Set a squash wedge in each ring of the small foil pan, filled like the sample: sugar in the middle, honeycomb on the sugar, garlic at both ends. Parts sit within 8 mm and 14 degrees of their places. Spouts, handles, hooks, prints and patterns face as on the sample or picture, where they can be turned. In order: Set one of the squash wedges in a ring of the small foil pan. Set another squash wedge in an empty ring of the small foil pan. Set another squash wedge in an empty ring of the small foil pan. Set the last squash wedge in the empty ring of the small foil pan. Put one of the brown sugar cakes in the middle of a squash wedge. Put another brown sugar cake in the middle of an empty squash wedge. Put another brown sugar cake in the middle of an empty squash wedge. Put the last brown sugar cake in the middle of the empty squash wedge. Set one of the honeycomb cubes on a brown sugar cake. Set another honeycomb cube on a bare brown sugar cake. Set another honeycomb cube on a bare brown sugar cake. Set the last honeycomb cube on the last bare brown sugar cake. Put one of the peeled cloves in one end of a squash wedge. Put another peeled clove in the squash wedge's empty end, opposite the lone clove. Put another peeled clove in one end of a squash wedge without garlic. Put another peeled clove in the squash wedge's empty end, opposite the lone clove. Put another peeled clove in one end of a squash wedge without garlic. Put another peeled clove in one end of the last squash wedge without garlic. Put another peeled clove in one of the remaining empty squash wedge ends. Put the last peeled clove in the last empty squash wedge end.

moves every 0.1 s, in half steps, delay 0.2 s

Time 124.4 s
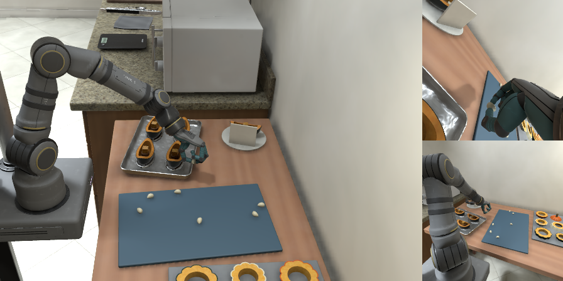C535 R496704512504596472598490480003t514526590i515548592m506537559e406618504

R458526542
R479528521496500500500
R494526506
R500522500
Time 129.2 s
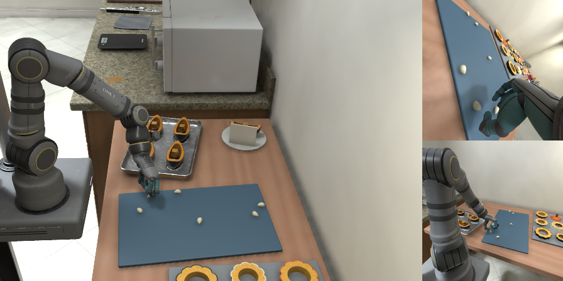C535 R465711485483598488556500417014t514520591i514558592m506537562e399615490

R512530507t500503500i500497500
R506526504t500506500i500495500
R502520500i500495500
R502512498i501494500
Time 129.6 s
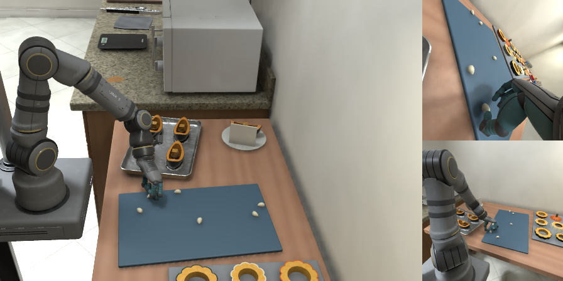C535 R467716487483598488556500417013t514522591i514557592m506537562e403616496

R502506498i501494500
Ri501494500
Rt500501500i500495500
Rt501498499i500499499
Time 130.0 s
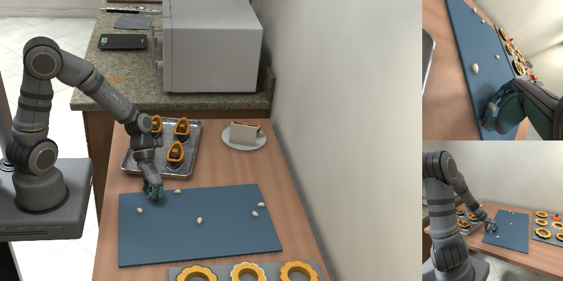C535 R468718487483598488556500417004t514526591i515550592m506537562e405616498

Rt501500499i500499499m500500499
Rt501502498i501498499m500500498
Rm500500497
hold
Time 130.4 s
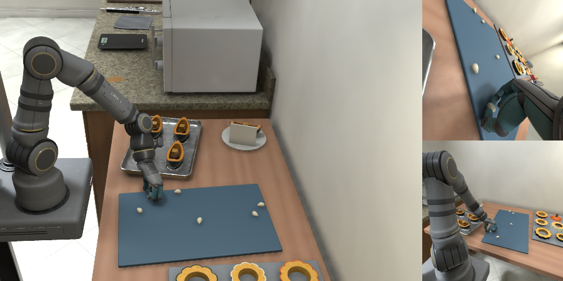C535 R468718487483598488556500417005t515525591i515548591m506537562e405617498

Rm500500498
Rt500502500
Ri500498499
hold
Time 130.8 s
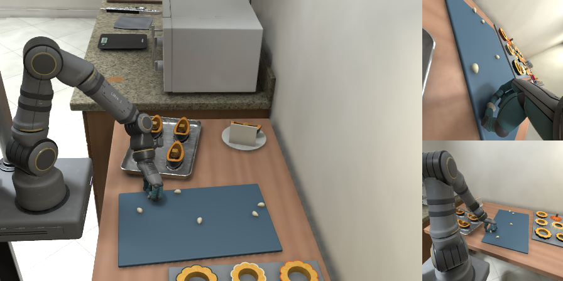C535 R468718487483598488556500417003t515526590i516548592m506537559e405617498

hold
hold
hold
R502490498
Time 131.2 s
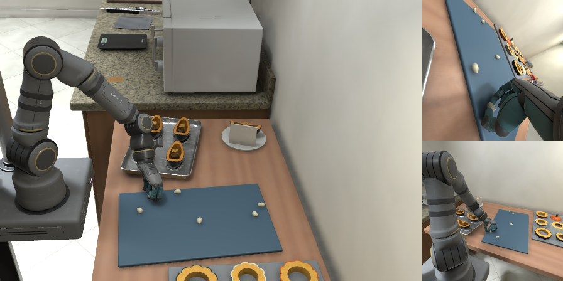C535 R468718487483598488556500417003t515526590i516548591m506537558e405617498

R502476498
R500462502498494502500
R498452508494484504500
R495446524490474507500
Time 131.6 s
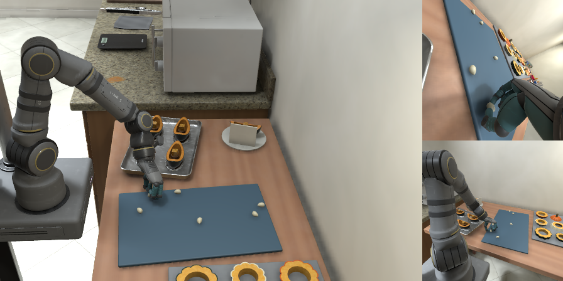C535 R468716487483598488556500417003t515526591i516548591m506537558e404616497

R492446542486466509500
R487458563484464509500
R486474575484464507500
R484488581484464507500
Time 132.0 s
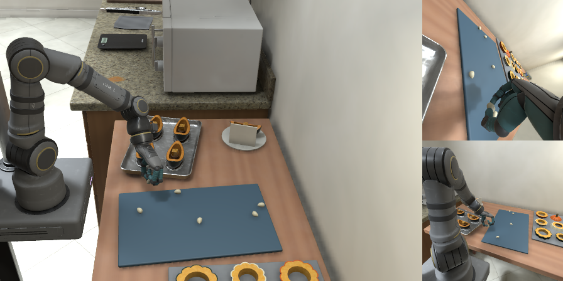C535 R467706492482596479570497429003t514526591i516548591m506537558e399615491

R482496581484462505500
R480500581482462505500
R480502581482462503500
R482504583484464503500
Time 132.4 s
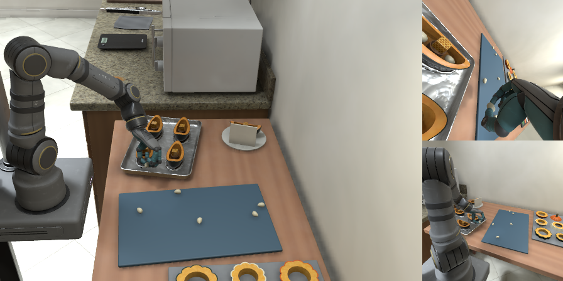C535 R463704507486593465585493448003t514526591i516548591m506537558e398615493

R482506581484464503500
R484512571486468501500
R487518555488472499500
R492522534492480498500
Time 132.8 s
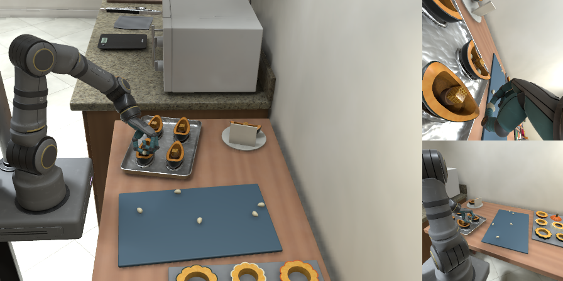C535 R460704522494588452595490470003t514526591i516548591m506537558e398616500

R497524516496488500500e497508526
R498524504
R500520498
R502514498
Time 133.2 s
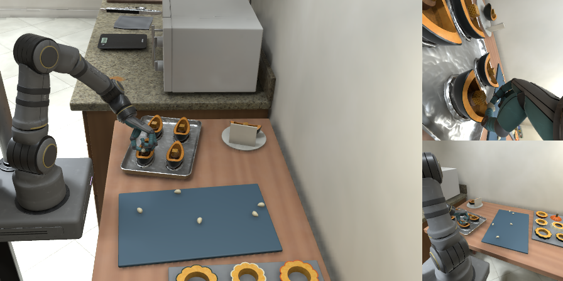C535 R458708528501585447598488482003t514526591i516548591m506537558e399617506

R502508498500500500500
hold
hold
hold
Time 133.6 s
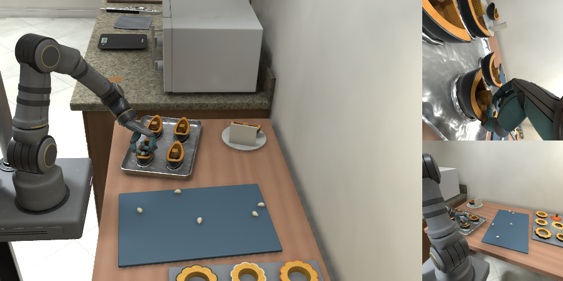C535 R458711528501585447598488482003t514526591i516548591m506537558e399618509

Rt500501500i500499500
Rt501500500i500499500
Rt500499500i500501500
Rt500498500i500502500
Rt500497500i500503500
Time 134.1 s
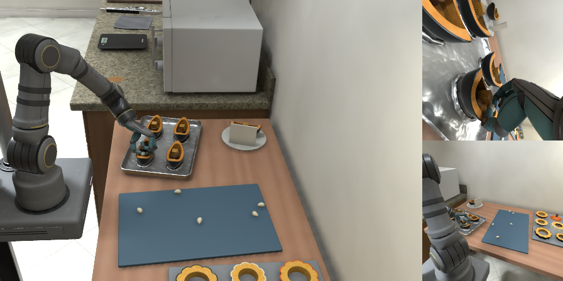C535 R458711528501585447598488482004t515526591i516548592m506537558e399618509

Rt500500499i500500499
R502498498t499496500i499507500m500500501
R502496498t500498500m500500503
R502486500t500499500
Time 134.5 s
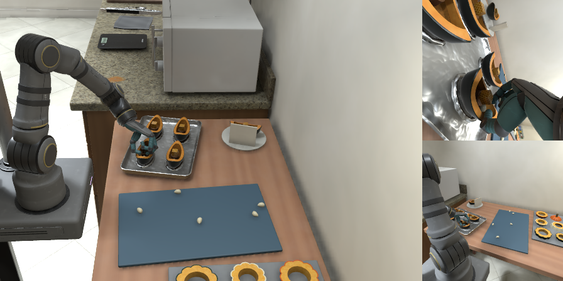C535 R458711528501585447598488482007t515524590i516550591m506537558e399618509

R502476502502498500500
R510472507506490500500m500500501
R521474515510482501500t499498500i499502500
R537480522514474501500m500500501
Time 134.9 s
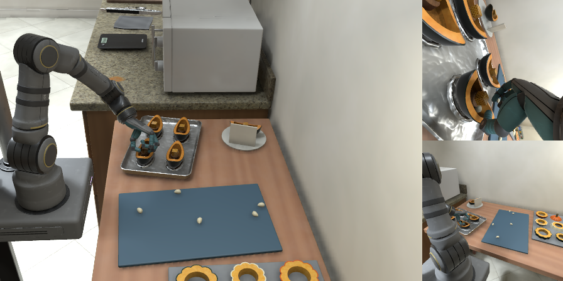C535 R459708528501585448598488483012t514522590i515556592m506537561e398618507

R549482523518470503500t500498500
R561486517520466503500
R566490502522464505500
R567494480522464507500
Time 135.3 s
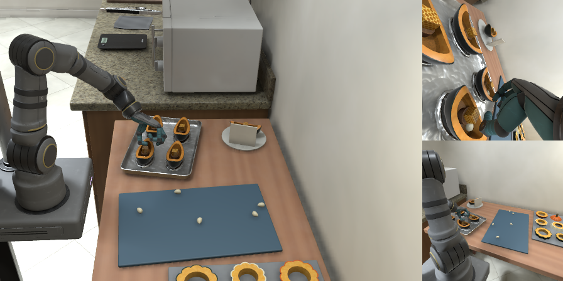C535 R466705533508590457600491498014t514520590i514558592m506537562e398616502

R564496455520464507500
R554498423518466507500
R539498400518466507500
R518498385519468509500
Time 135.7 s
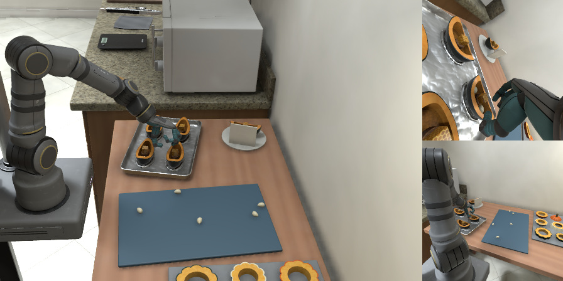C535 R478704529512595471598494520015t514520590i514558592m506537562e398615495

R498496380517470509500
R478496381514474507500e459520368
R462498384512474507500e451546330
R444504391511472511500
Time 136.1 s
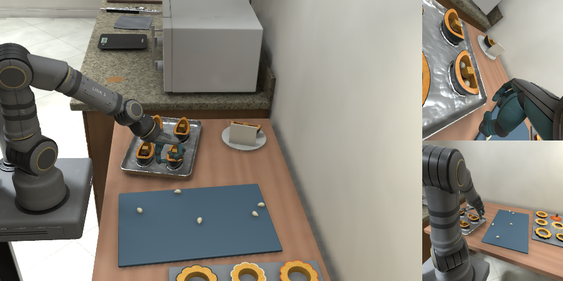C535 R481703508511598484592496538015t514520590i514558592m506537562e393614480

R434504397511472513500
R431504400511472513500
R437506401509472514500
R457516410507476512500
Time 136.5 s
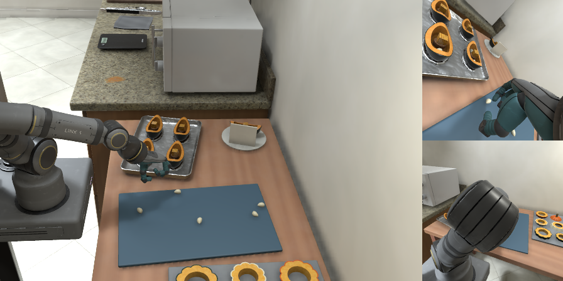C535 R470704489507600494585497553015t514520590i514558592m506537562e382627448

R482526423505482510500
R501532446
R510530469500496504500
R511520489498498502500
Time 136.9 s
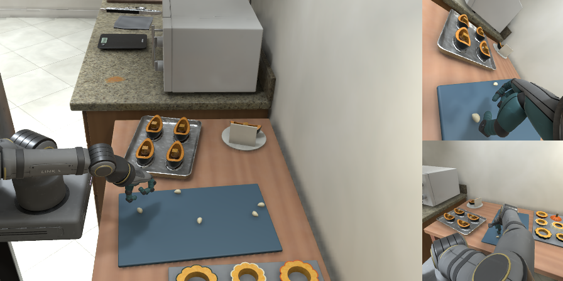C535 R463707474501600501576499565015t514520590i514558592m506537562e370648433

R508510498
hold
hold
R502500500
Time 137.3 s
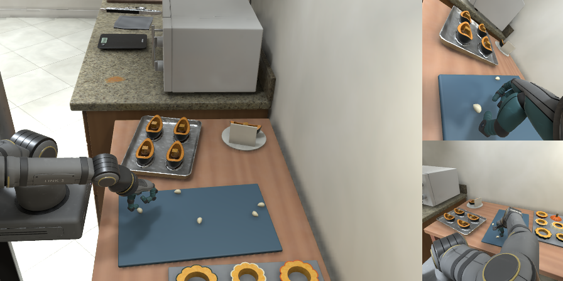C535 R464711471500600500575500566015t514520590i514558592m506537562e373650431

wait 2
R498510504
R494520506
R494530506e500506498
R494532506500502500500t500503500i500497500e502506498
R498528504t500505500i501495500
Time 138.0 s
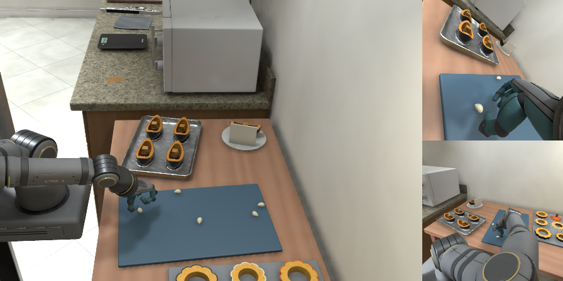C535 R464712472500600500575500566015t514520590i514558592m506537562e373649431

R500522502i501495500
R502514500i501494500
Rt500502500i500495500
R502502500i500495500
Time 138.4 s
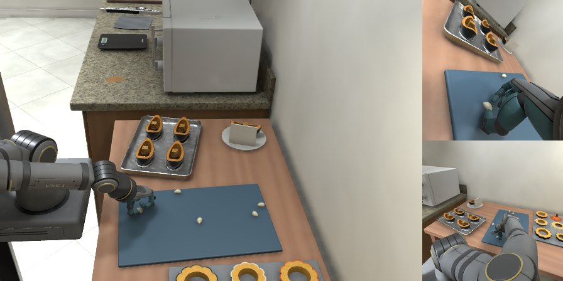C535 R463718472500600500576500565009t514524590i515554592m506537562e373650430

Rt500502500i500495500
Rt500503500i500495500
Rt500500499i500499499
Ri500499499m500500498
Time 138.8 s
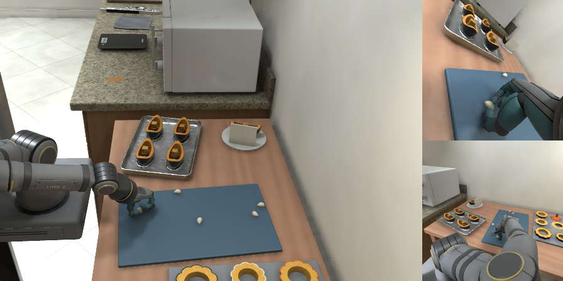C535 R463719473500600500576500565004t514526591i515549592m506537562e374650430

R500502500
Rt501503499i501498499m500500497
hold
Rm500500498
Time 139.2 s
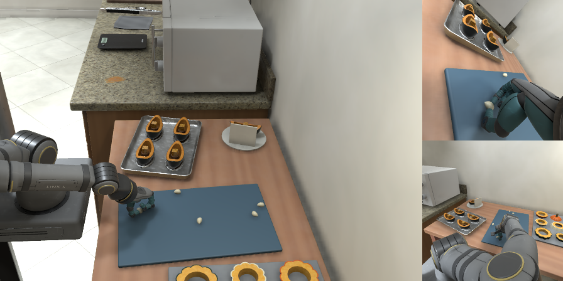C535 R463719472500600500576500565004t514525590i515548592m506537561e374650430

R502490500t500502500
R502478500
R506458502502506502500
R510444505502516502500
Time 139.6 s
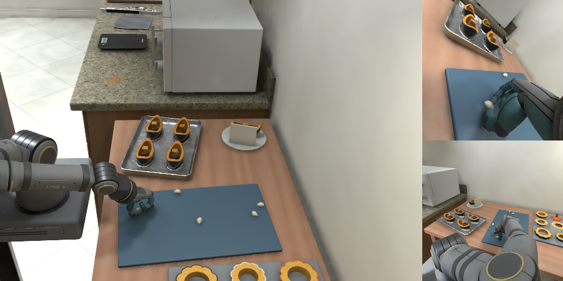C535 R463718473500600500576500565003t515526590i516548592m506537559e374650430

R520438529504526504500
R529442557506534504500
R535458586506538506500
R534478604506538506500
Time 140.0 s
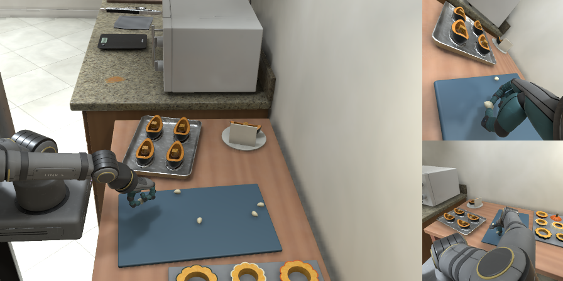C535 R465709474499600501581500558004t514526590i516548592m506537558e373646433

R524492617508536504500
R516498619508536502500e548414610
R504500620508536502500e534430618
R494500618510534501500e522446619
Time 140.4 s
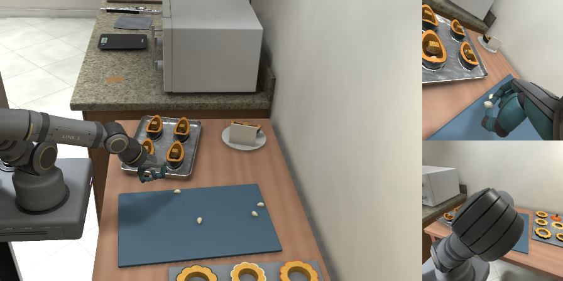C535 R470703492496600505593502537003t514526590i516548592m506537558e382627448

R482502617510534501500e508462608
R470504614510536503500
R462504612510538501500
R460504606510538501500
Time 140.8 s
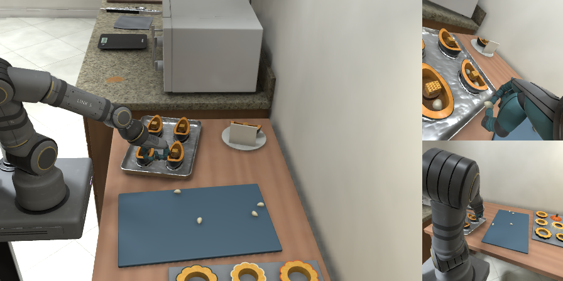C535 R469703514497599511599501516003t514526590i516548592m506537558e387616469

R463508592510536499500
R472516574510532499500
R480524547508524500500
R491528523506514502500
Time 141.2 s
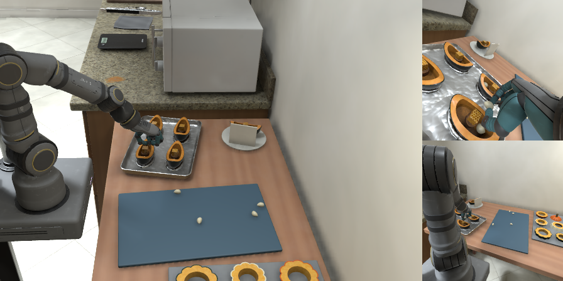C535 R462705534499599516600502492003t514526590i516548592m506537558e388614482

R496526506
R500522500502502500500
R502516498
R502508498
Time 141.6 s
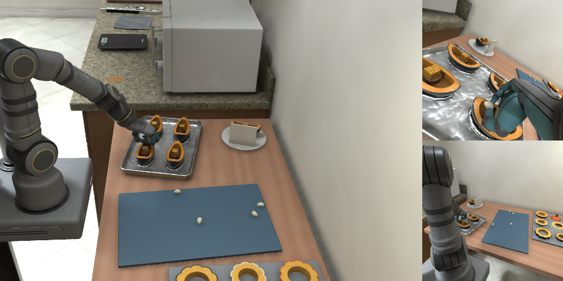C535 R460709540501598520598503481003t514526590i516548592m506537558e392614488

R502504498
hold
hold
hold
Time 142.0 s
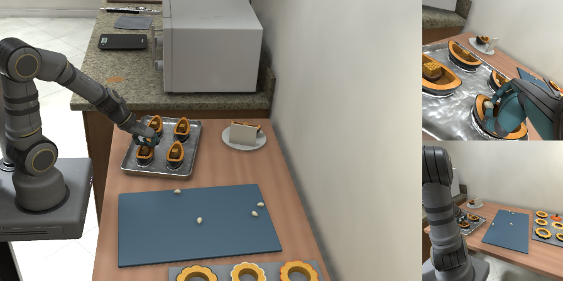C535 R460712540501598520598503481003t514526590i516548592m506537558e393614489

Ri500499500
R502500498500502500500t500501500i500499500
Rt500499500i500501500
Rt500498500i500502500
Rt500497500i500503500
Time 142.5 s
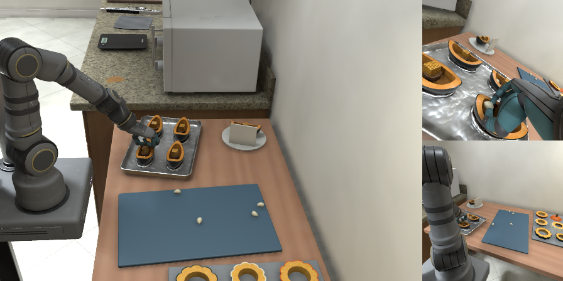C535 R460712540501598520598503480004t514526590i516548592m506537558e393614489

Rt500500499i500500499
R500498500t500496500i500504500
R500494500t500497500i499506500m500500502
R502484498t500498500m500500503
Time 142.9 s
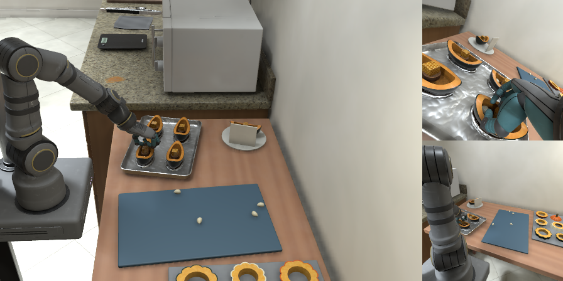C535 R460712540502598520598503480007t514524590i516550592m506537558e393614489

R506472496500498500500i499504500
R521464485496492500500t500501500m500500502
R541464472494486502500t500499500i499503500
R570472452490480503500
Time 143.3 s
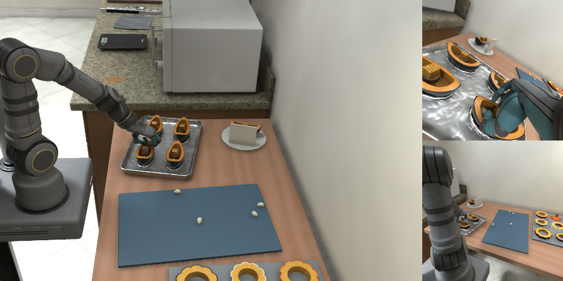C535 R460709540502598520598502480012t514522590i515556592m506537561e392614488

R591482439490476501500t500498500
R602494430488474501500
R606498424488472499500
R606498422488472499500
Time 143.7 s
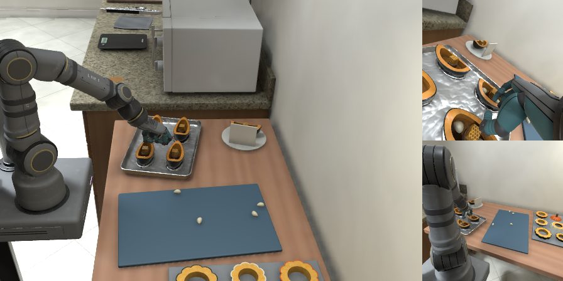C535 R470704533498599515600503491014t514521590i514559592m506537562e393614486

R606498420488472497500
R604498418488472495500
R602500416488472495500
R598500415488472495500
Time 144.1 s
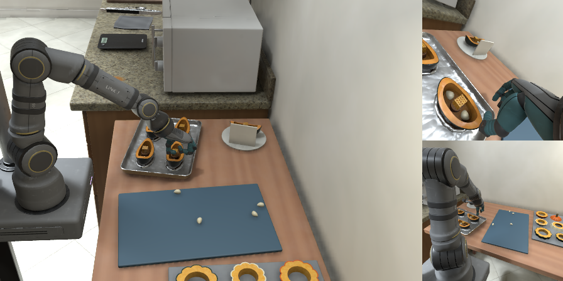C535 R490704519496600507600503508015t514520590i514559592m506537562e402615492

R594500415488472497500
R591500413488470495500
R591500411488470495500
R589500409488468493500
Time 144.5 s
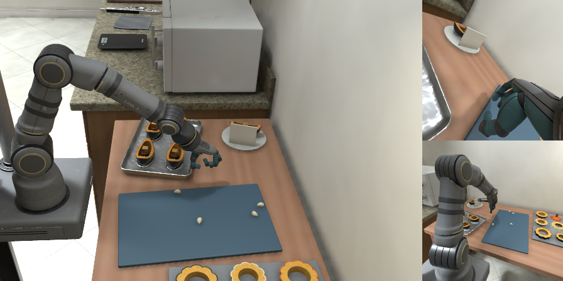C535 R508704503498600499597502525015t514520590i514559592m506537562e416619491

R589500409488468493500
R589502409487468491500
R587506413487470491500
R578518428489472491500
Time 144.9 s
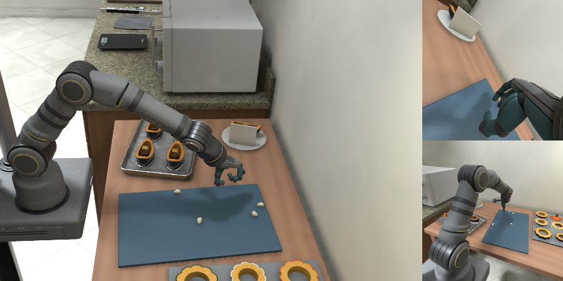C535 R526704486503600491590501544015t514520590i514559592m506537562e430627484

R567528444492476492500
R548532467496484494500
R533528482496490494500
R518518495
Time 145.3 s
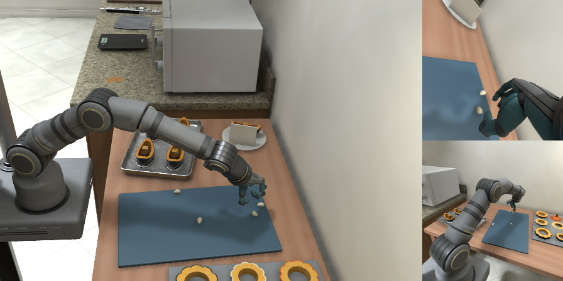C535 R541707473510598486580501559015t514520590i514559592m506537562e442640476

R508510498
hold
hold
hold
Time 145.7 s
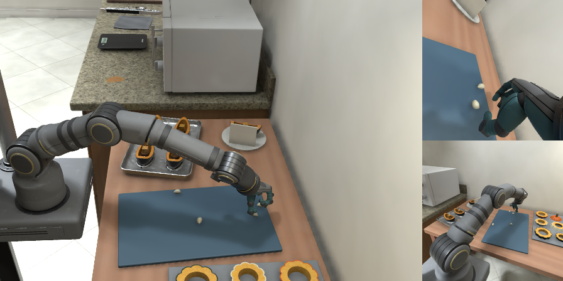C535 R545711470512598484578500563015t514520590i514559592m506537562e446647474

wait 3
R500498500
hold
hold
R494508506508500508500
R489518513519500515500
R489528513525502519500
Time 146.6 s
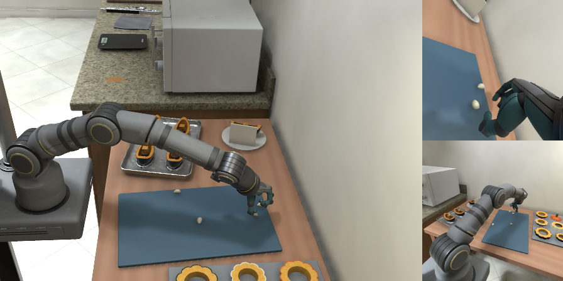C535 R545711470512598484578500563015t514520590i514559592m506537562e446647474

R492530508523502517500t500502500i500497500
R496526504515502511500t500505500i500495500
R498522500
R498512500502500502500i500495500
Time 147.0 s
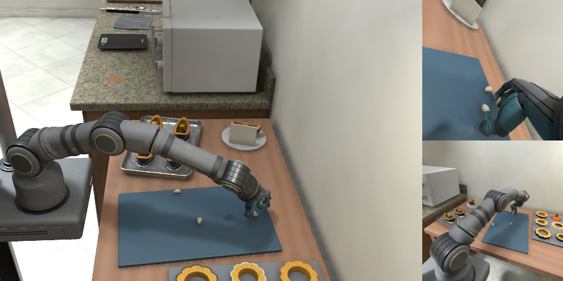C535 R543716473502600498578500562014t514521590i514558592m506537562e449652472

R500506500i500495500
Rt500501500i501495500
Rt500502500i501495500
Rt501503500i501495500
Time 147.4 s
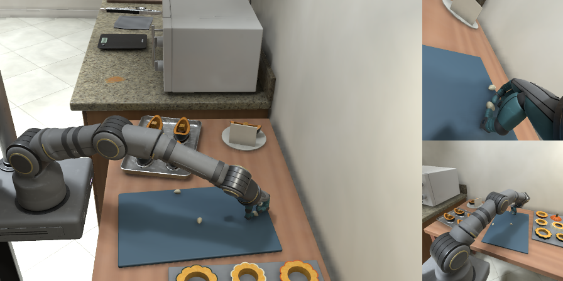C535 R543719473500600500578500562006t514525590i515552592m506537562e450655472

Rt500503500i500495500
Rt500500499i500498498
Ri500499498m500500498
hold
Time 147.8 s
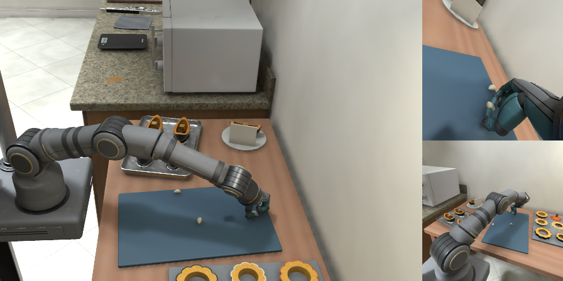C535 R543718473500600500578500562003t515526591i515548593m506537562e450655472

R500498500t500503499i500498499m500500497
R500488500
R498474500500498500500
R496458502500490498500
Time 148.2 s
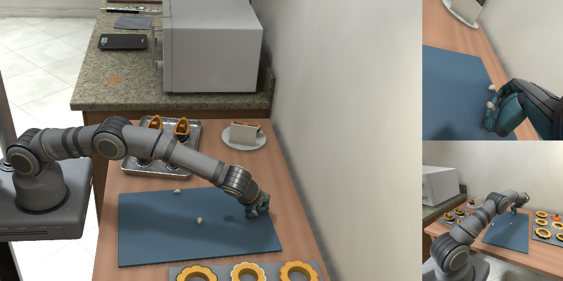C535 R543718473500600500578500562004t514526590i515548591m506537559e450655472

R492448506500482498500
R481442523498470496500
R468444540498462494500
R455458558498458494500e475448519
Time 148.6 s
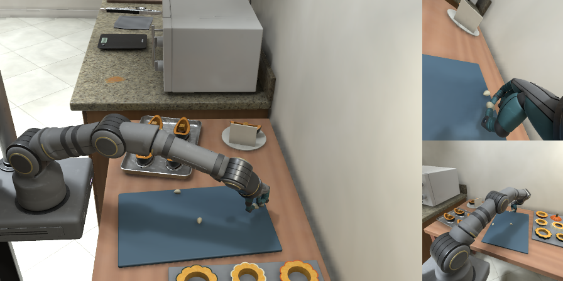C535 R542711474501600500574499568003t514526590i515548592m506537559e449653471

R448474567498458494500
R446488571498458494500
R444496573500458494500
R444500573500458494500
